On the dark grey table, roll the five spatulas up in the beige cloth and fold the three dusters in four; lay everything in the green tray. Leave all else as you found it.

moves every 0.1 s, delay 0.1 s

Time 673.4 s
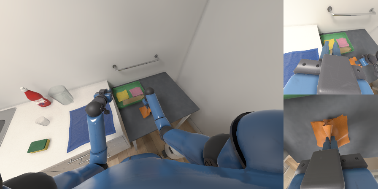C552 R516698367500600500588500547006e540646291 L443627360498546589600500503016e446654249 E490552

hold
hold
R500499500
R500493500500500501500
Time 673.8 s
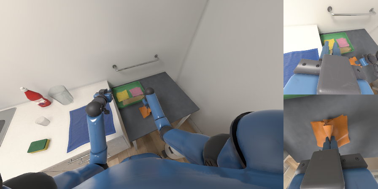C552 R516698367500600500588500547006e540646291 L443627360498546589600500503016e446654249 E490552

R500486501501501501500
R499479503502501501500
R499474503503500501500
R499471504504500502500
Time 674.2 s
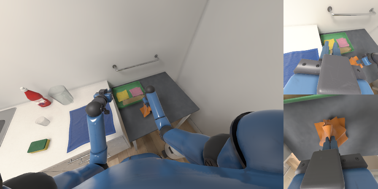C552 R515691368498600503588500547006e540646291 L443627360498546589600500503016e446654249 E490552

R499472505504502502500
R497477509505506503500
R494483513506509505500
R492485515507511506500
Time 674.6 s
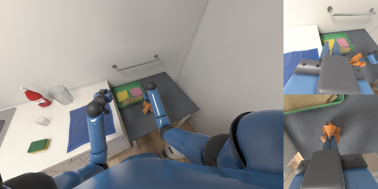C552 R514680371495599510591501541006e540646292 L443627360498546589600500503016e446654249 E490552

R492484516508511506500
R492484515508511506500
R493484515508511507500
R493484515507511507500
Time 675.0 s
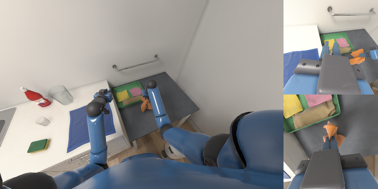C552 R511673378488597523597506525006e540645293 L443627360498546589600500503016e446654249 E490552

R493484516507511506500
R492486515506511506500
R491488514505511507500
R491489513503512508500
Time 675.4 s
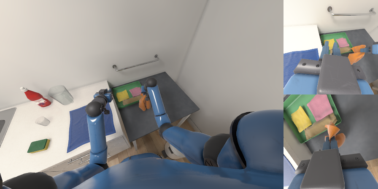C552 R508667385484592535599514510006e539644294 L443627360498546589600500503016e446654249 E490552

R491490513502512509500
R490490513503512509500
R490490513503512508500
R490490513502511508500
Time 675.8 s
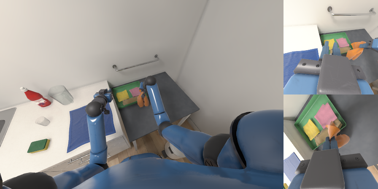C552 R503662391479588542596526492006e538643297 L443627360498546589600500503016e446654249 E490552

R491490513502511509500
R491490513503512509500
R490489513503512508500
R490489513502511508500
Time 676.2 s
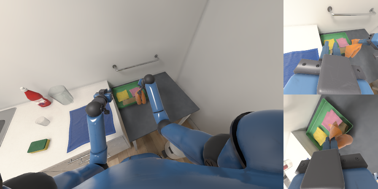C552 R499658397476584549589539476006e537642299 L443627360498546589600500503016e446654249 E490552

R491490513502511509500
R491490514503511509500
R490491515503511509500
R489492516502510510500
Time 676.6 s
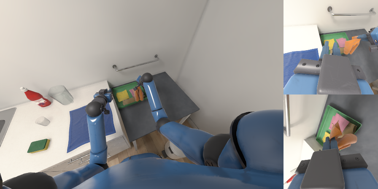C552 R495654403474579556578551464006e535640301 L443627360498546589600500503016e446654249 E490552

R487492516502509511500
R487492517502509512500
R487493517502509512500
R487492517502509511500
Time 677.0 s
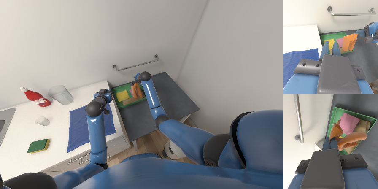C552 R489651411470572562562564455006e533638304 L443627360498546589600500503016e446654249 E490552

R487492517502509511500
R487492517503509512500
R488492517503509512500
R488492517502509511500
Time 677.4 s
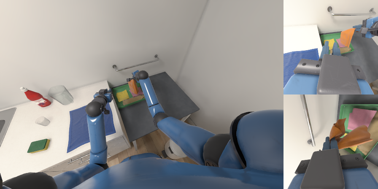C552 R483647419467564569542575450006e531635307 L443627360498546589600500503016e446654249 E490552

R488492517502509510500
R490494513502507509500
R493495509501505507500
R497497504
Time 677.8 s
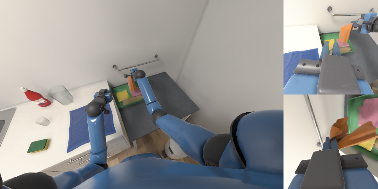C552 R479644425467558575525582448006e528632310 L443627360498546589600500503016e446654249 E490552

hold
hold
hold
hold
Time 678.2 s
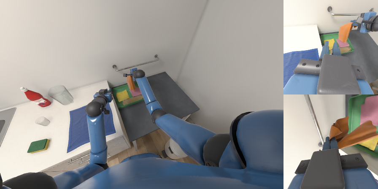C552 R478644426467557575523582448006e528631311 L443627360498546589600500503016e446654249 E490552

hold
hold
R500501500 L500500499
R500505500e500506500 L500505499e500505500
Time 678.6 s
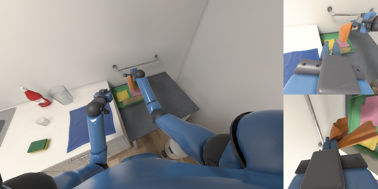C552 R478644426467557575523582448006e528631311 L443627360498546589600500503016e446654249 E490552

R500511500e500513500 L500512500e500513501
R500518500e500519500 L500518500e500519501
R500523501e500522499 L500523500e500521498
R500527500e501523498 L500526500e500522496
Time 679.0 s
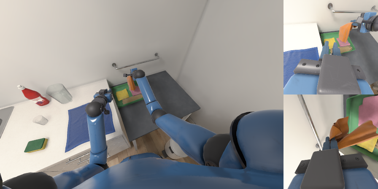C552 R478644426467557575523582448006e528630311 L443627360498546589600500503016e446652249 E490552

R500525500e500522498 L500525500e500521497
R500520499e500521499 L500521500e500520499
R501518499e500520500 L500519500e500520501
R500518500e500520500 L500518500e500520501
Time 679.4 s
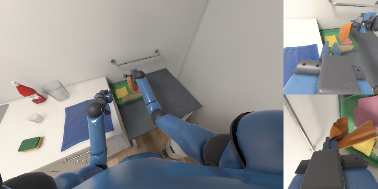C552 R478646426467557575523582448006e528630310 L443629360498546589600500503016e446653247 E490552

R500520500e500520500 L500519500e500520501
R500519500e500520499 L500519500e500520500
R500519500e500520499 L500519499e500520500
R500518500e500520500 L500519499e500520501
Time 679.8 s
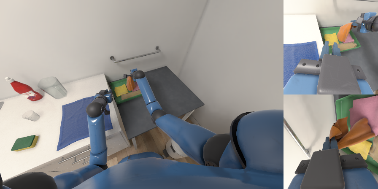C552 R478646426467557575523582448006e528630310 L443629360498546589600500503016e446653247 E490552

R500516500e500520500 L500515500e500520504
R500509500e500515500 L500509500e500515505
hold
hold
